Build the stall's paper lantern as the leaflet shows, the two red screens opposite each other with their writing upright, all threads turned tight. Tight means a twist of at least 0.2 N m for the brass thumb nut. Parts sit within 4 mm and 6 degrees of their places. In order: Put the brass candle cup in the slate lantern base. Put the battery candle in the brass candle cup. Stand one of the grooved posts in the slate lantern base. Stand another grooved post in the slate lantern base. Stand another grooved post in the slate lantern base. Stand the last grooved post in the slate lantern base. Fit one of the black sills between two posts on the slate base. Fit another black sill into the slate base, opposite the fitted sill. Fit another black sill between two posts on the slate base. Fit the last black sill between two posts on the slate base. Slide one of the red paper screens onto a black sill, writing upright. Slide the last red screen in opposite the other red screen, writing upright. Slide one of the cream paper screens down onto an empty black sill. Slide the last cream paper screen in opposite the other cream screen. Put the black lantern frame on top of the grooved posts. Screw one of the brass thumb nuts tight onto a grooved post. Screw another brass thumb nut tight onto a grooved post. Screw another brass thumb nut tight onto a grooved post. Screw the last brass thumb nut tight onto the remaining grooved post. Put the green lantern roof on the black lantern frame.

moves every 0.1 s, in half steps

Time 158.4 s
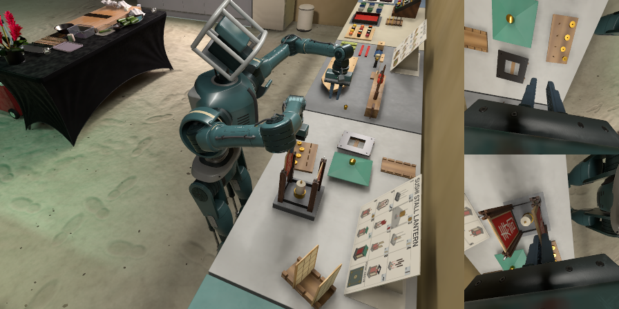C541 R550701484500600499410501543004e526627416 L611691563500600500409500541021e565649621

R500578500
R498576500
R498562500
R500544502
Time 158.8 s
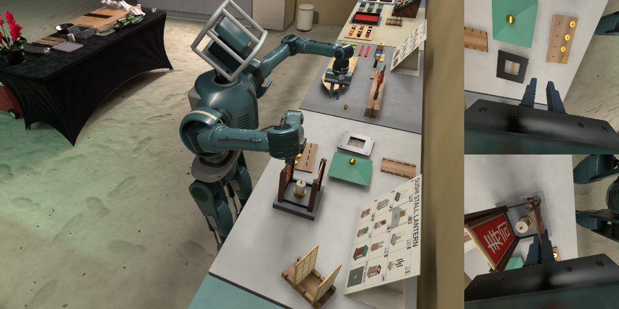C541 R550718484501600499410501543004e530634417 L611691563500600500409500541021e565649621

R500530500
R500520500
R500510500
R500506500
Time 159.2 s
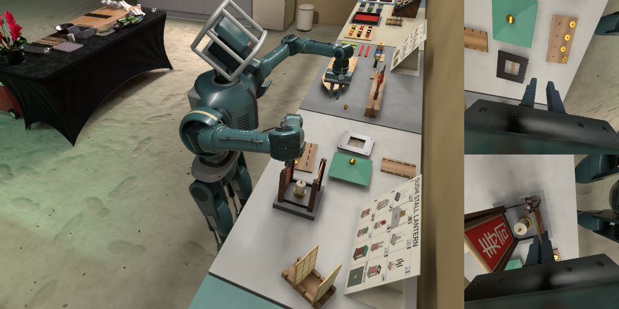C541 R550721484501600499410501543004e531637418 L611691563500600500409500541021e565649620

hold
hold
R500504500
R500502500500500500517
hold
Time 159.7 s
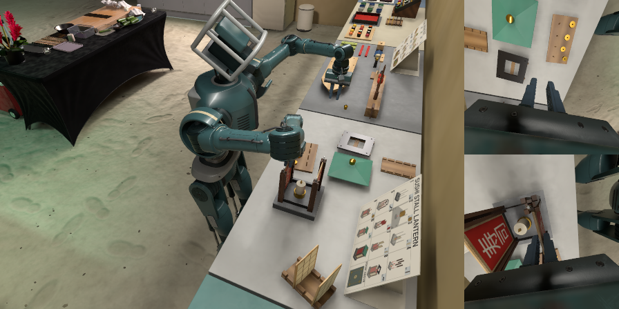C541 R550721484501600499410501543010e531637418 L611691563500600500409500541021e565649621

R500500500
hold
R500494500
R500476500
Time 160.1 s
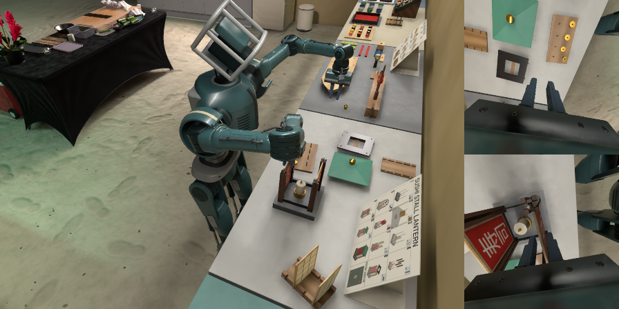C541 R550720484501600499410501543021e531637418 L611691563500600500409500541021e565649621

R501454496500500500506
R501436474500504500500
R500430445500508500500
R500434414500512500500e427470432
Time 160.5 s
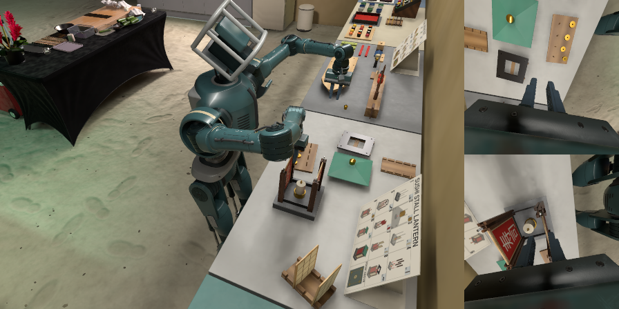C541 R550707476501600500412501547027e525631411 L611691563500600500409500541021e565649621

R499442394500514500500e413478423
R501454382500516502500e408494424
R504468379500516502500e409508430
R509484376500516502500e417518442
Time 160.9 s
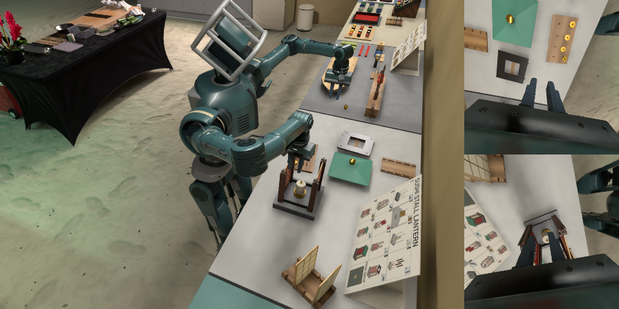C541 R550698451501600500418500557027e506629396 L611691563500600500409500541021e565649621

R511500374500516500500e424524451
R513516374498516500500
R511528376498516502500
R510540378498514502500
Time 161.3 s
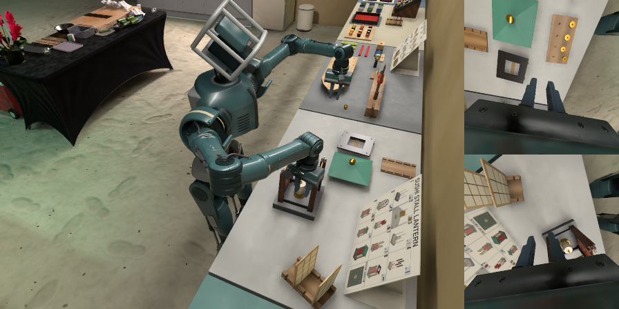C541 R553702424500600500425500566027e491635386 L611691563500600500409500541021e565649621

R510548382500514500500
R507554383500512500500
R505556385498512500500e474526489
R502558389498512500500
